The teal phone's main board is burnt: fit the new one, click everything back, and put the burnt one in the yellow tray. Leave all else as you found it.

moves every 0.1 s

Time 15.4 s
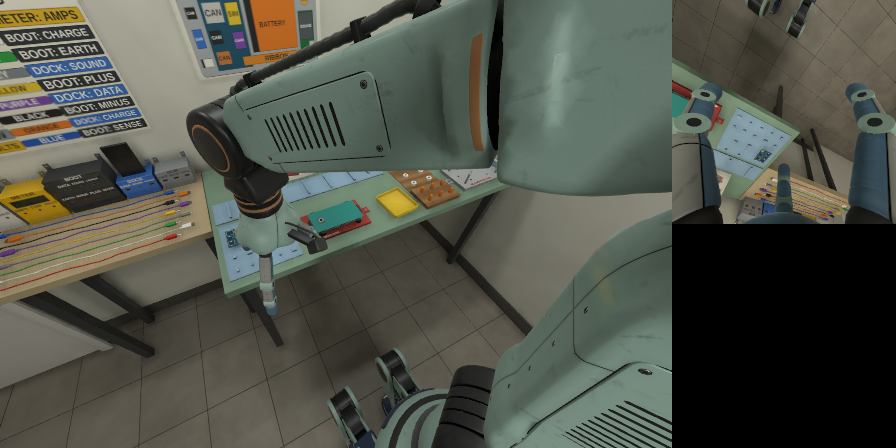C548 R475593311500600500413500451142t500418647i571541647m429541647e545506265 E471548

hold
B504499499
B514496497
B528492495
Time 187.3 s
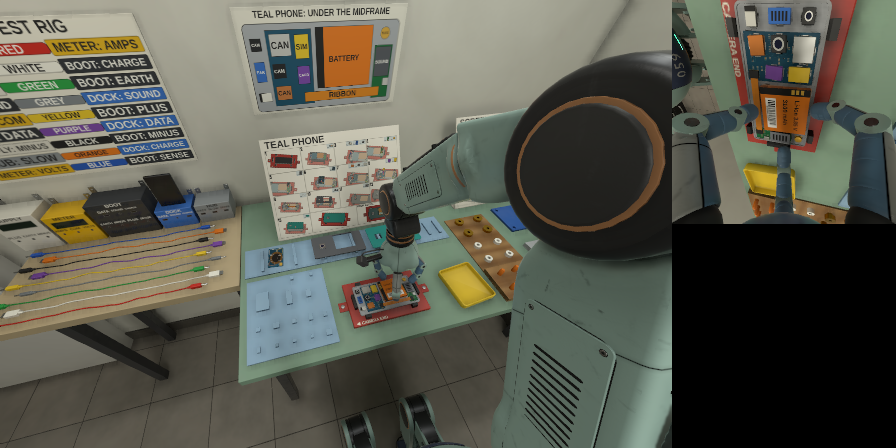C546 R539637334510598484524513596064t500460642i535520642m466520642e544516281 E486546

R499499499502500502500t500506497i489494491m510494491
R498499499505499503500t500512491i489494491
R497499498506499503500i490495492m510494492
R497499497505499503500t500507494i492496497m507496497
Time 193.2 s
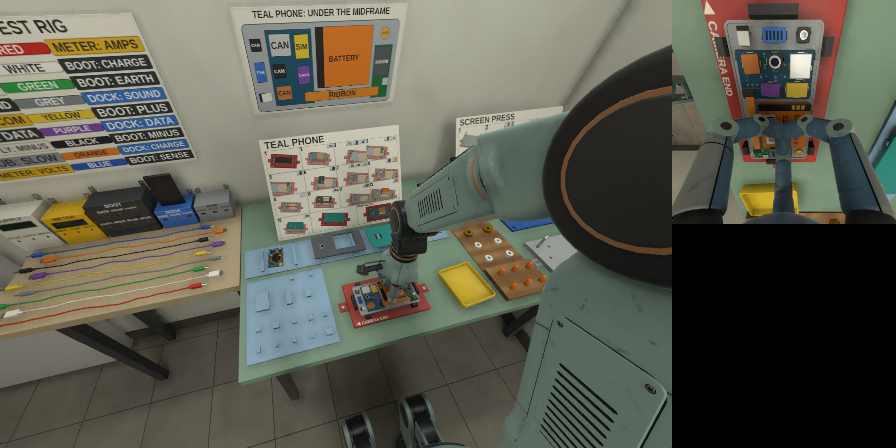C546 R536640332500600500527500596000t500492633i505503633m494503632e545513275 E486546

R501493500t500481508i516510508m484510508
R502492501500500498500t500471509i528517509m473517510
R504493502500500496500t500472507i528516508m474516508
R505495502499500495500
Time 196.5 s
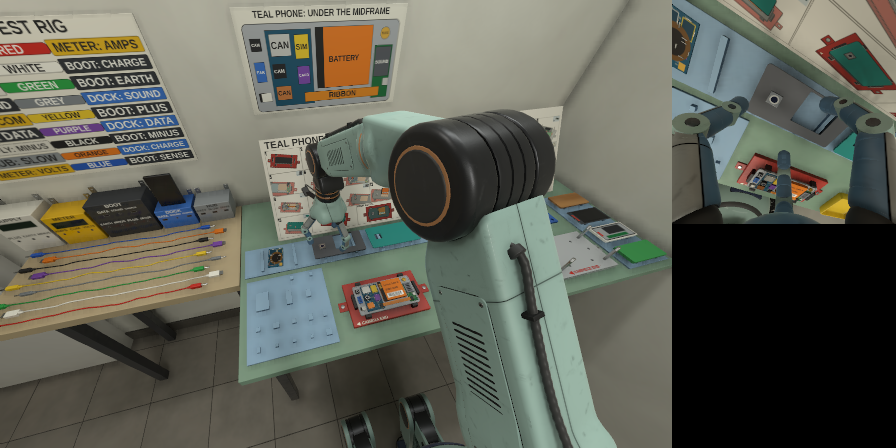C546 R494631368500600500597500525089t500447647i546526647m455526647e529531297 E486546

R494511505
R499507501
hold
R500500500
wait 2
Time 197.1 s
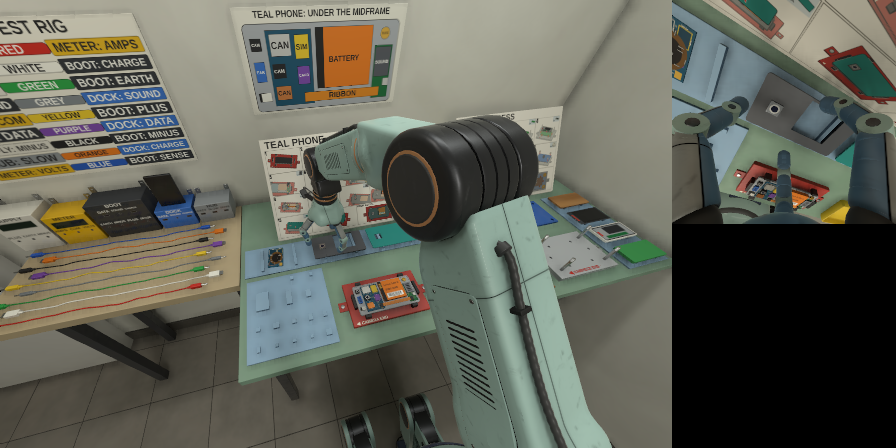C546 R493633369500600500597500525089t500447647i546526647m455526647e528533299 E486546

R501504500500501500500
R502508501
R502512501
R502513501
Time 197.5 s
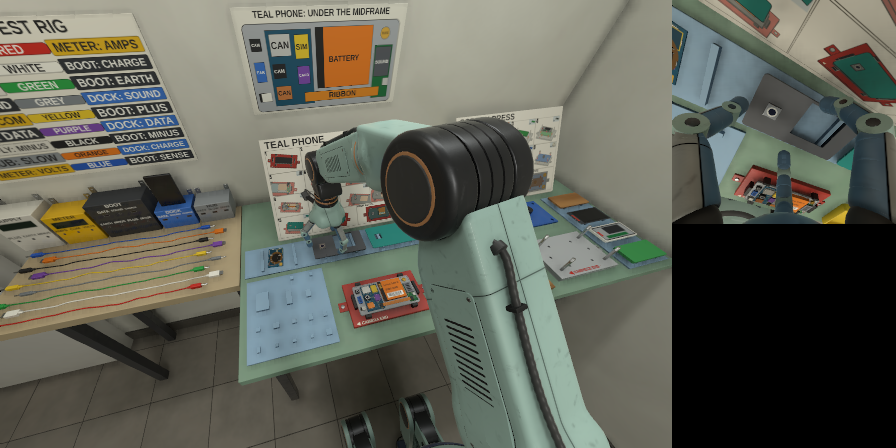C546 R494636369500600500597500525089t500447647i546526647m455526647e527534300 E486546

R501510500
R501506500
hold
hold
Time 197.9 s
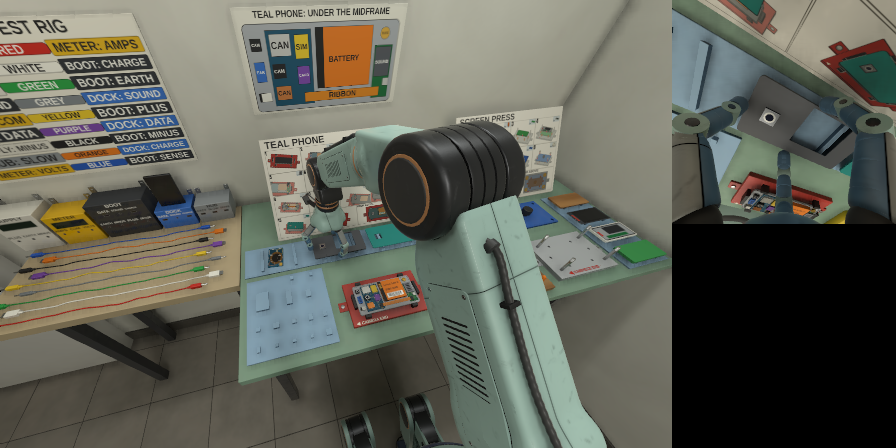C546 R494639369500600500597500525090t500447647i546526647m455526647e527535301 E486546

hold
Ri490494496m510494496
Rt500503500i495497500m505497500
Rt500507499i493496500m507496500
hold
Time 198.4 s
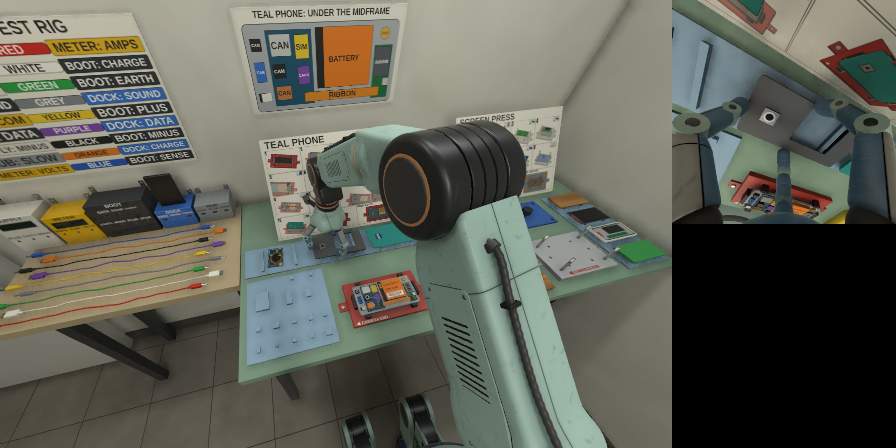C546 R494639369500600500597500525082t500448647i541523646m459523646e527534301 E486546

Rt500511499i492496500m509496500
Rt500509499i490495499m510495499
Rt500508500i489494499m511494499
Rt500509499i486493498m514493498
Rt500510499i485492498m515492498
Rt500511498i484491497m517491497
Rt500512498i483491497m518491497
Rt500513498i481490496m519490496
Rt500514498i480489496m520489496
R499500500
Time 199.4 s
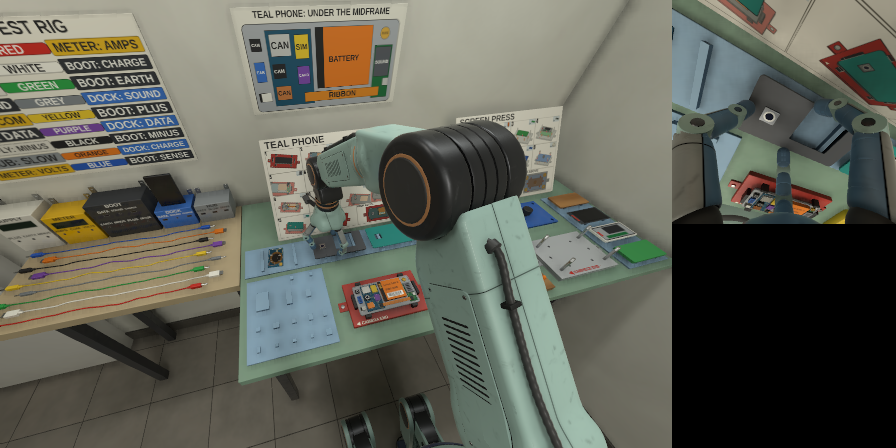C546 R494639369500600500597500525076t500455646i541523646m459523647e527534301 E486546

R499496500
R502489498t500514497i479490495m521490495
R505481494
R511481485
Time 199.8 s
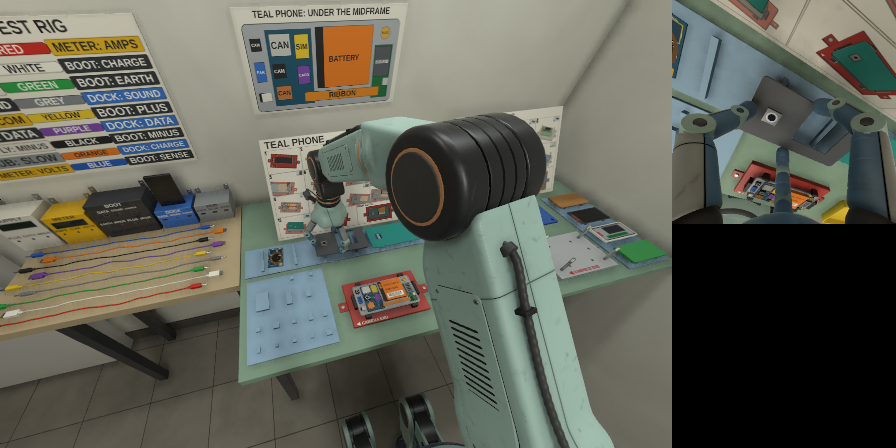C546 R496633367500600500597500525073t500458646i540521647m459521647e528532298 E486546

R518488474
R524495466
R527498461i479492495m522492495
R528499460
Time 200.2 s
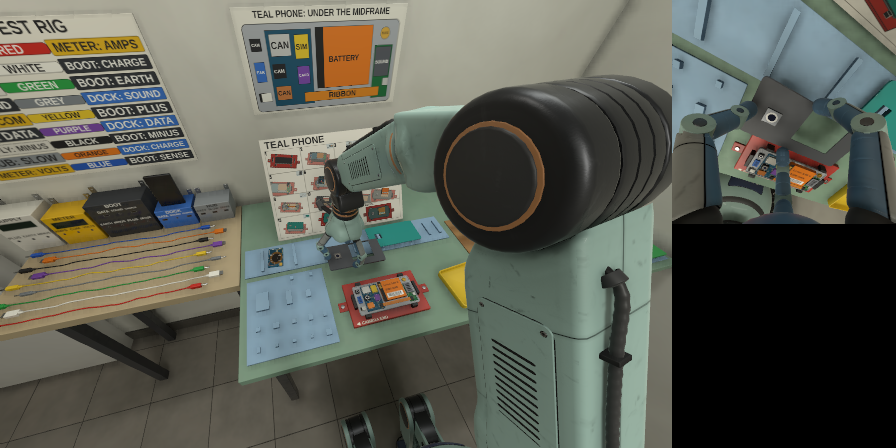C546 R507631352499600501597500525073t500458646i540521647m459522647e535521287 E486546

R528499460
R529500459
R528500460
R526501464t500511498i478493495
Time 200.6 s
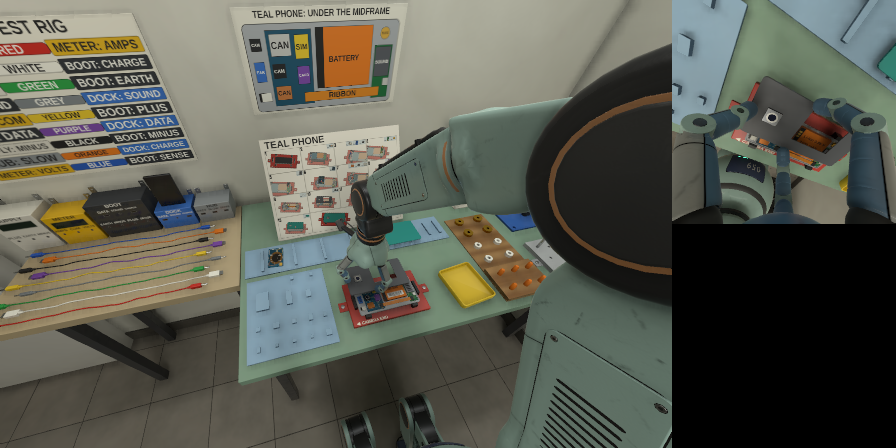C546 R519631335499600501597500525073t500458646i541522647m459522647e542513274 E486546

R521503471
R514507480
R507510490
R502509497499500500500i478493495m523492495
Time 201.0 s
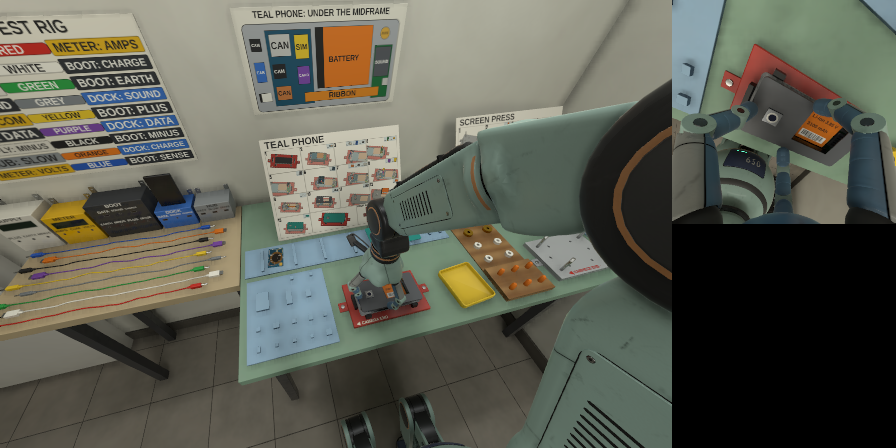C546 R525634327500600501597500525073t500458646i540522647m459522647e545511268 E486546

hold
hold
hold
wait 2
R498501500500499499500t500509498i477493495m524493495
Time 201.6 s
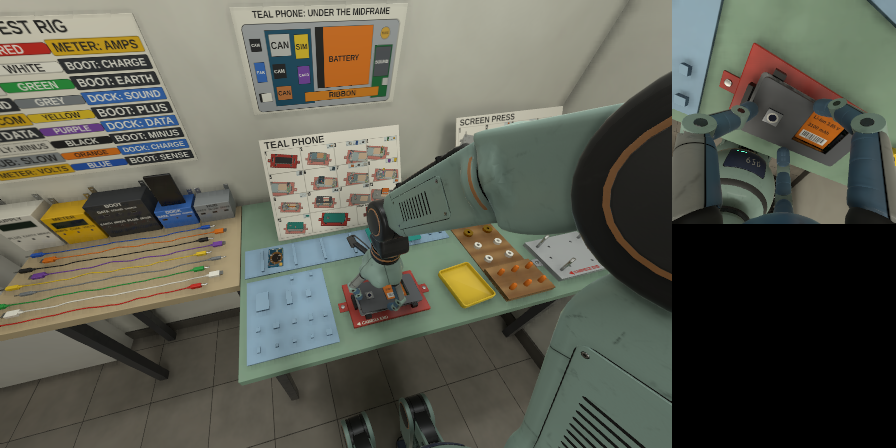C546 R525635327499600500597501525073t500459646i540522647m459522647e544511269 E486546

R496503500500499498500
R496504501
R499503500
R501502499
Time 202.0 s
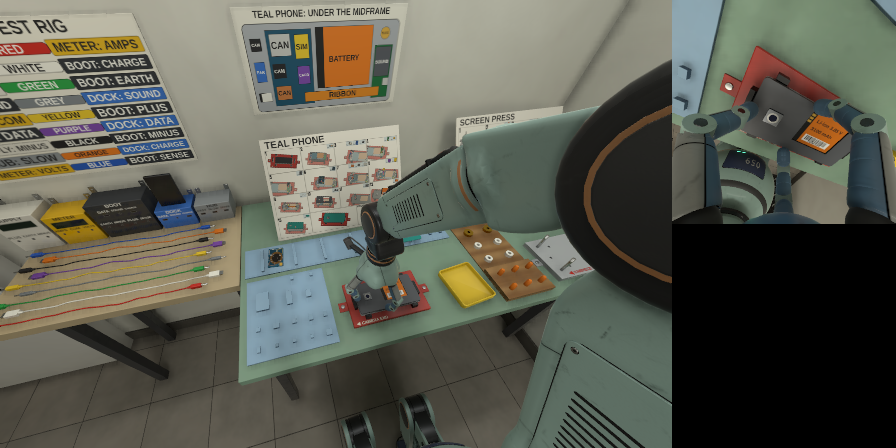C546 R524636327501600500597499525073t500459646i540523647m459523647e544512270 E486546

hold
R499501500500499500500
hold
R500501501
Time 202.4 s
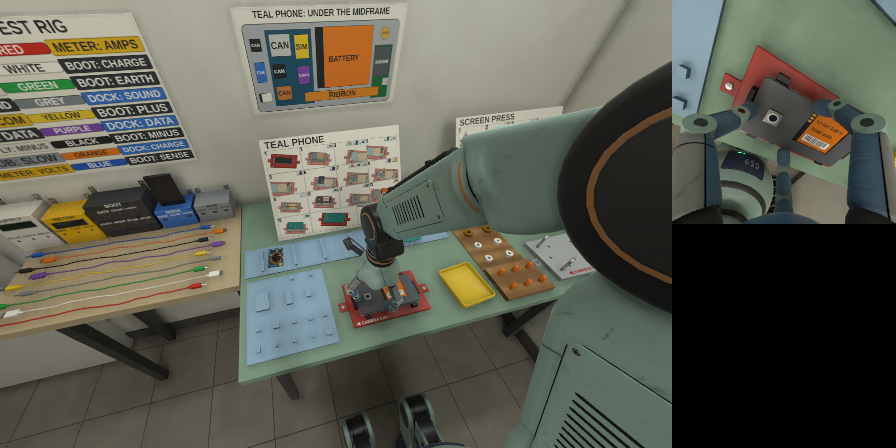C546 R523636327501600500596499526073t500459646i540523647m459523647e544512270 E486546

R500501502t500508499i477494495m524493495
R501501501500501500500
hold
R501501500
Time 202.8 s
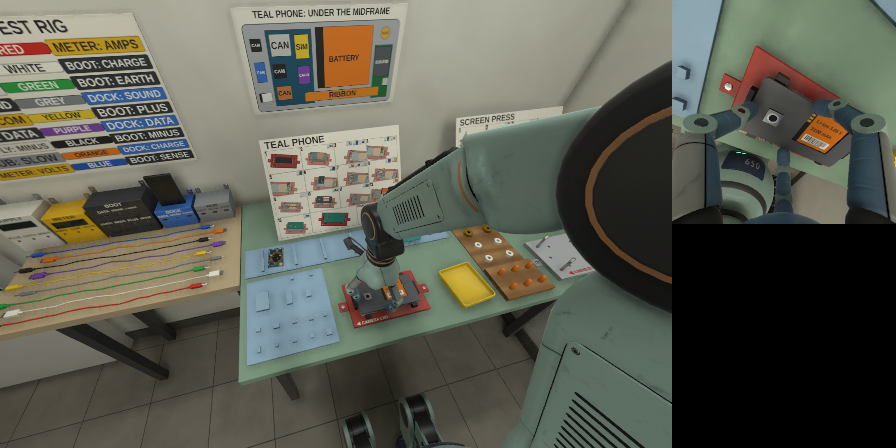C546 R524636327501600500597499525073t500459646i540523647m459523647e544512270 E486546

Rt500507498m525494494
R500503500499500502500
R501505500499500504500
R501507500m525494494
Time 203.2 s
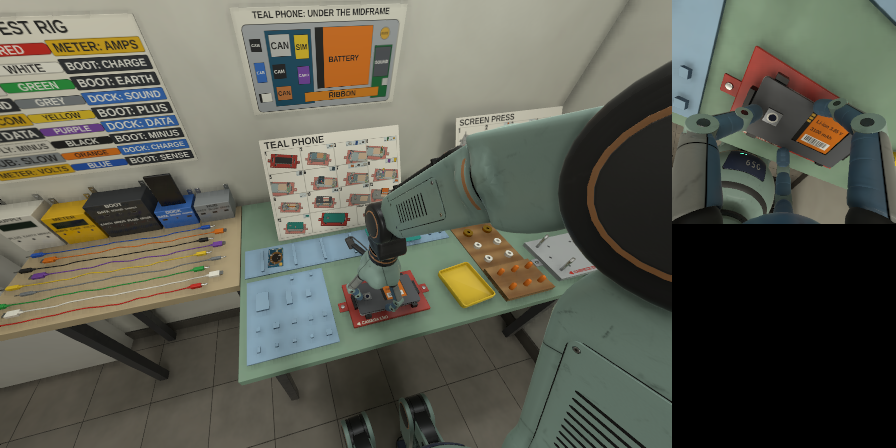C546 R524637328499600500597501525069t500465645i540522646m459522647e544512271 E486546

R500509500t500504499i482490496m520490496
R499511500t500500501i484492497m517492497
R499513500t500495501i491496499m511496499
R498514499t500495501i489497499m513497499
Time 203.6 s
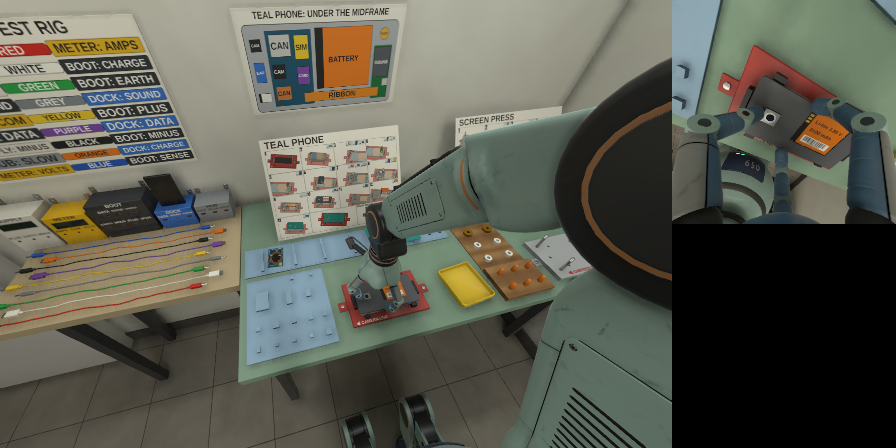C546 R524637328499600500597501525067t500466644i540520646m458520646e543512271 E486546

R498515499t500497501i488496499m514496499
R498515499i487496499m515495499
Rt500498502i486495499m517494499
R497509499499500499500t500499501i484494498m518494498
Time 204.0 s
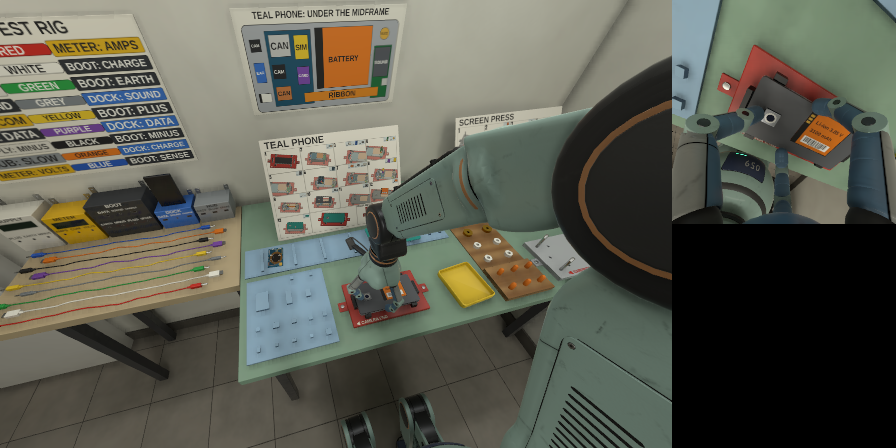C546 R524637328498600500597501525067t500466644i540520645m458520645e543512272 E486546

R497505499500500497500t500500501i483493498m519493498
R498502499t500501500i482492497m520492496
R499500500i481491497m521491496
R499499500
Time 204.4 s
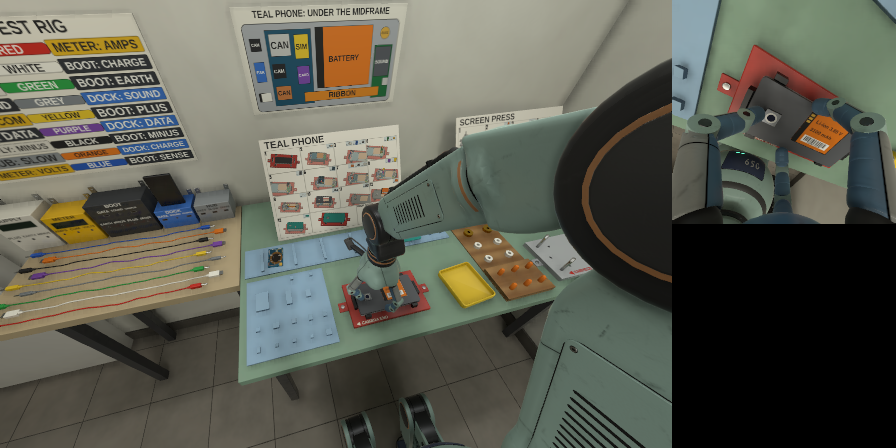C546 R524637327501600500597499525066t500468644i540520647m459520647e543512271 E486546

Rt500502500i480491496m522491495
hold
Rt500501500
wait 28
Rt500499501i481492496m520492496
Rt500492502i490497498m512497498
Rt500482503i501504500m501504500
Rt500478502i506507500m495507500
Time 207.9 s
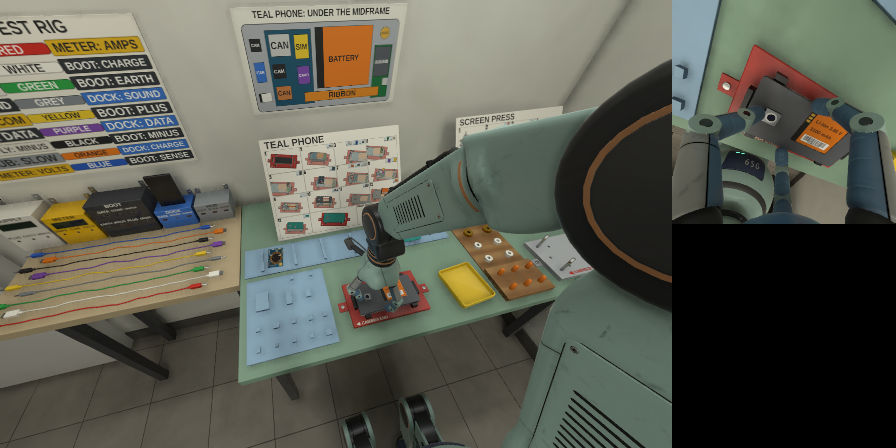C546 R524637327501600500597499525068t500465645i540520647m459520647e543512271 E486546

Rt500479502i508507500m494508500
Rt500485500i507505500m494506500
Rt500496500i503502500m497502500
Rt500501500
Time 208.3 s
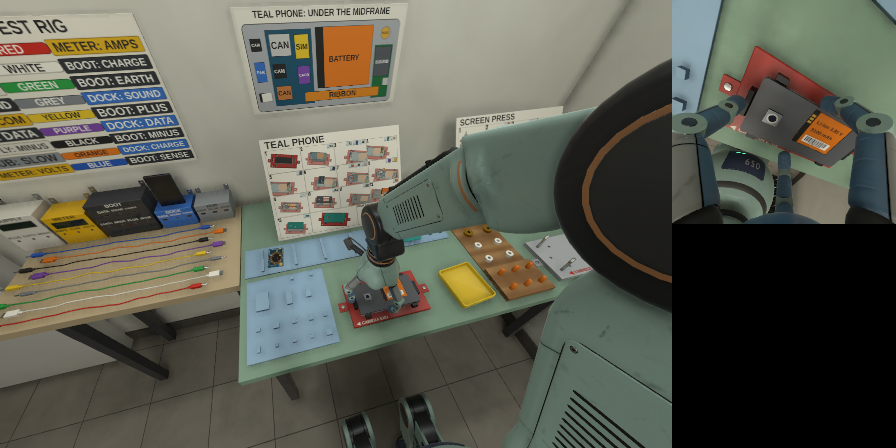C546 R524637327501600500597499525094t500444647i547527647m453528647e543512271 E486546

R500499500m500499500
R500497500
R500495500
R500493500
